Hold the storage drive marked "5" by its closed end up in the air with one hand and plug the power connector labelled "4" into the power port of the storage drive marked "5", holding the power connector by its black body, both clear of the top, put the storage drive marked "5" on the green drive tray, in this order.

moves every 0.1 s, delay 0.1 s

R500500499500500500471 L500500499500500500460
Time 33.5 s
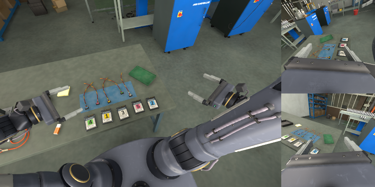C557 R570609336435520573569477568110e572531273 L431612318569528567557535426110e415534236

R496503500500500496500 L502502501500502501460
R491508500500500490500 L505505505499505503460
R485512500501498484500 L507508508499507505500
R481516501501496479500 L508510510499508506460
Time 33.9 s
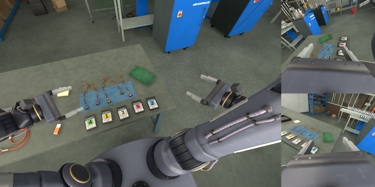C557 R566612336437528572565467569086e568530271 L433614320572532562551537422086e413535239

R477518501502494475500 L510511511499509506460
R474520500503491471500 L511513513499510507462
R473521499503487470500 L513514515500512509500
R472521499503484469500 L514515517500513509500
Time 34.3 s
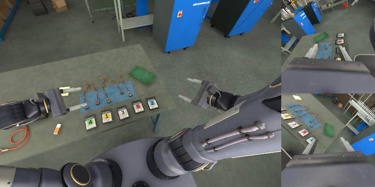C557 R555621337444550566536443574081e559527264 L438620326577541550534540415057e408538246

R473520500504483470500 L515516518500513510500
R473519499505481471500 L515517518501513511500
R475519498505479473500e499500494 L516517519501513511500
R475518498506478475500e505501500 L516517520501513511500
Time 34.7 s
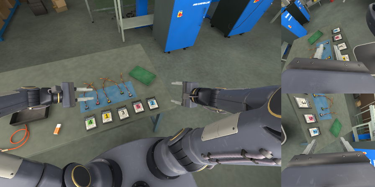C557 R543630337453569555486433573081e556527259 L445627334578552535510544411034e406542258

R475518499507478476500 L515517521502513511500
R475517499507478478500 L515517521502512511500
R477515499507479480500 L515517521502512511500
R478514499507480483500 L514517520503512512500
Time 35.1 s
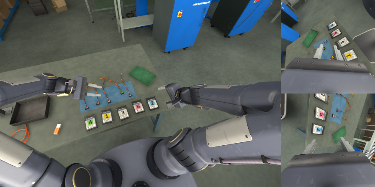C557 R532637337461578549443438554081e563528262 L451635344574564521485546413034e407546272

R478514499507481485500 L514518521503512512500
R480514499506482486500 L514518521503512512500
R481514499506483487500 L514518521503512513500
R481513499507484489500 L513517521503511514500
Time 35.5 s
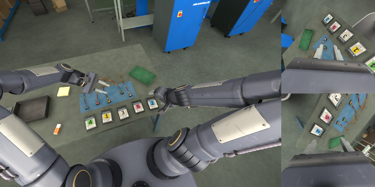C557 R523644337465582546419449529081e575532276 L457643353564576511461545420034e414551284

R481512500508486490500e517516544 L512518520503511514500
R481512500508486490500e512518547 L512519520503512515500
R481513499508487490500 L511519520502512515500
R482513499508488490500 L510518519502511516500
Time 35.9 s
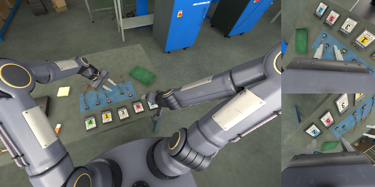C557 R515649337468581549408461505081e581541296 L462652362547588504438536430034e425555296

R482513499508488491500 L508518517503511516500
R483514500509489491500 L507516515502510515500
R483515500509490491500 L505515513502509515500
R483514499510491490500 L504514511502509514500
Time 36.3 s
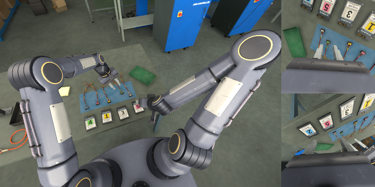C557 R507656337470579553405475484081e576552318 L465659369526597501421521442034e439560304

R485514499510493490500 L503512508501507512500
R487514499510494491500 L502510506500506511500
R489513500509496492500 L502509505500505510500
R491510500508497493500e468525523 L501507504501505509500
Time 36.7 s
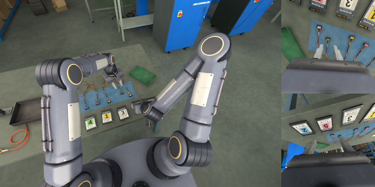C557 R501662337475575562404491473081e560563334 L466664373509600500413508450034e449564307

R494507499507499495500 L500505503501504507500
R496506498506499496500 L501504502500503506500
R497504499504500497500 L500503501500502504500
hold
